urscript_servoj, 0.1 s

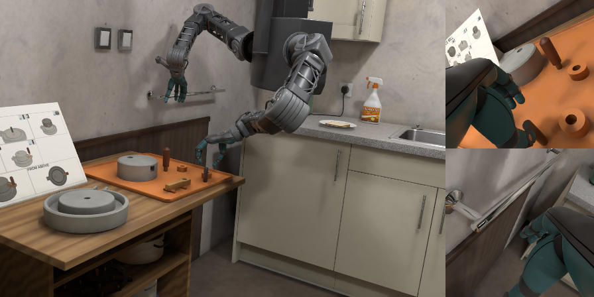R joints -24 116 4 138 -95 94 14, 302 -426 247, 19 -13 -97, -69 -72 -4, 96, tips 15 -12 123, 21 106 124, 4 106 125, -13 107 122. L joints 54 42 -117 134 -20 -76 95, 302 36 84, 25 -12 -96, -88 39 -28, 41, tips 15 -19 124, 21 -75 125, 4 -75 125, -12 -75 122. Torso joints 510. Base. Camera 941 1542 518, -41 -88 -23, -91 40 7
servoj([-0.4187, 2.0247, 0.0706, 2.4087, -1.6638, 1.6471, 0.2485]) # right
rq_move(0) # right
set_thumb([0.015, -0.012, 0.123]) # right
set_index([0.021, 0.106, 0.124]) # right
set_middle([0.004, 0.106, 0.125]) # right
set_ring([-0.013, 0.107, 0.122]) # right
servoj([0.9389, 0.7294, -2.0334, 2.3416, -0.3571, -1.3303, 1.6583]) # left
rq_move(146) # left
set_thumb([0.015, -0.019, 0.124]) # left
set_index([0.021, -0.075, 0.125]) # left
set_middle([0.004, -0.075, 0.125]) # left
set_ring([-0.012, -0.075, 0.122]) # left
set_torso([0.510])
set_base([0.000, 0.000, 0.0000])

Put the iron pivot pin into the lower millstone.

servoj([-0.4169, 2.0243, 0.0691, 2.4086, -1.6641, 1.6476, 0.2476]) # right
servoj([0.9190, 0.7301, -2.0408, 2.2939, -0.3885, -1.2884, 1.6764]) # left
rq_move(163) # left
set_thumb([0.015, -0.023, 0.124]) # left
set_index([0.021, -0.072, 0.125]) # left
set_middle([0.004, -0.074, 0.125]) # left
set_ring([-0.012, -0.072, 0.122]) # left
set_base([0.000, 0.000, 0.0003])
